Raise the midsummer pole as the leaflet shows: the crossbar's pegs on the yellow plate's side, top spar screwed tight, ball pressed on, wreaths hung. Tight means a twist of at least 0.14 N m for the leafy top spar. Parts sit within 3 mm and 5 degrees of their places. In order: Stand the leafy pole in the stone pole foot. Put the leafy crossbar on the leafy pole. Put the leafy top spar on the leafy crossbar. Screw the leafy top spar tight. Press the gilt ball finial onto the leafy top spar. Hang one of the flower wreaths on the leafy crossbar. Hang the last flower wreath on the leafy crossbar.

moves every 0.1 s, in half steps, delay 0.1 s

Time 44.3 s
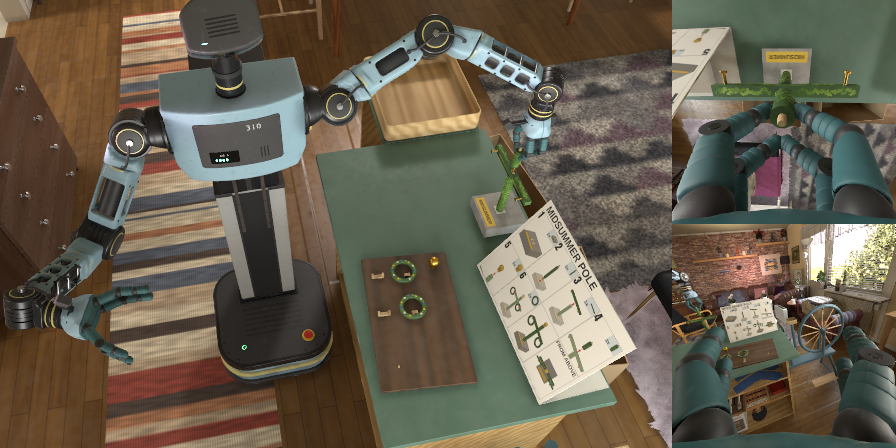C554 R398756379599507486486511402111t519434631i519566631m481566631r481434631e349790453 L624789521499600496482503598016t519515630i519483631m481492629r481502628e548712541

hold
L493502501
L493506501
L494510499498498499500
L495512502
L495514502
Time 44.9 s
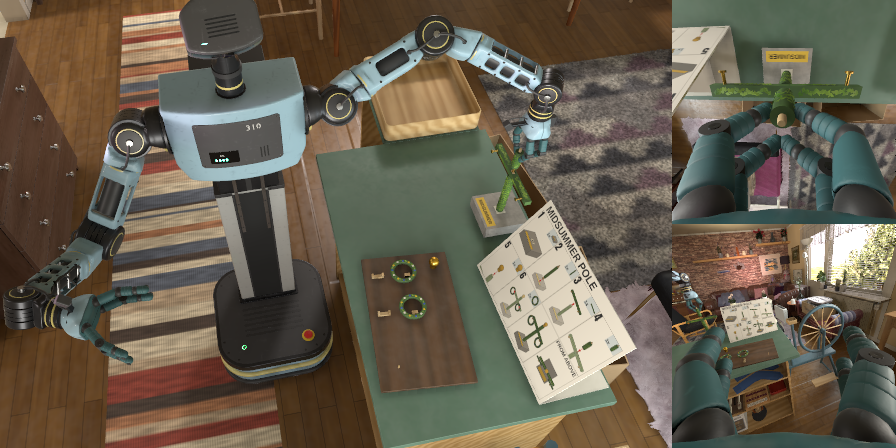C554 R398756379599507486486511402111t519434631i519566631m481566631r481434631e349790453 L624791520499600496481504598016t519515630i519483631m481492629r481502628e548712541

L495514502
L493514501
L493514501
L492514502
L492510502
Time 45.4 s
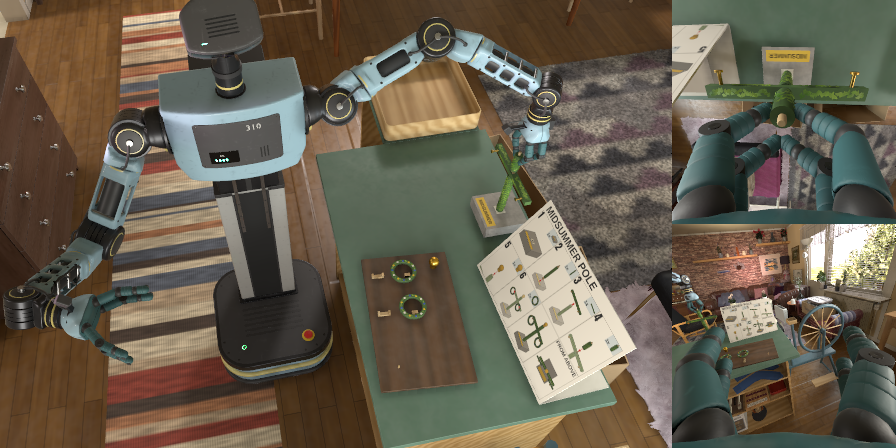C554 R398756379599507486486511402111t519434631i519566631m481566631r481434631e349790453 L624794520499600496481504598016t519515630i519483631m481492629r481502628e549714541

hold
hold
L493500501
hold
hold
L494502499
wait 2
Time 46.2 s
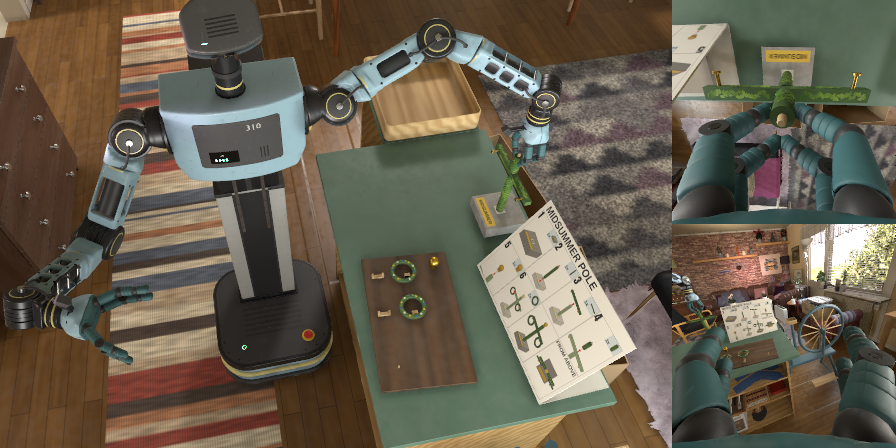C554 R398756379599507486486511402111t519434631i519566631m481566631r481434631e349790453 L624795520499600496481504598016t519515630i519483631m481492629r481502628e549714540

hold
L494502494500548500500
L494502485500596500500t500479490i500534480m500527483r500475482
L491502479498632499500t500475487i500539475m500531478r500470477
L488502477498644499500i500539474m500532477r500470476
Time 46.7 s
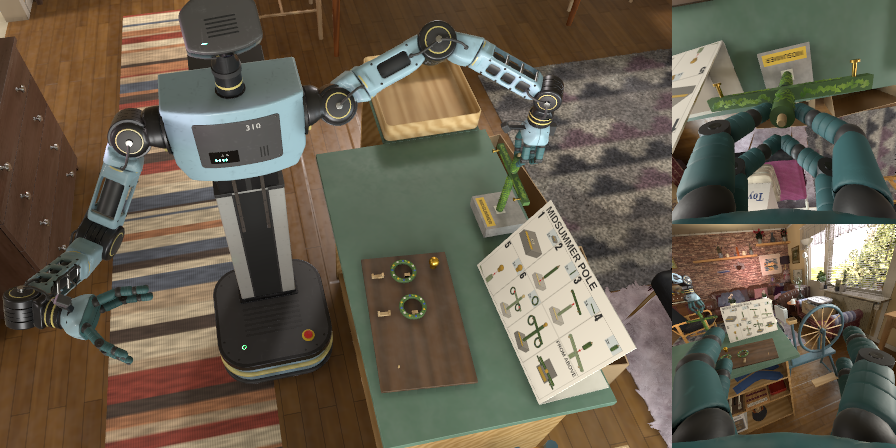C554 R398756379599507486486511402111t519434631i519566631m481566631r481434631e349790453 L624795519498600496503504600015t519515630i519483631m481492629r481502628e550715540

L482502478498648499500t500475487
L478502483498648499500r500470476e521544484
L476502486500648500500e517540487
L474502490498648499500e514534492
L471502495498648499500e510526494
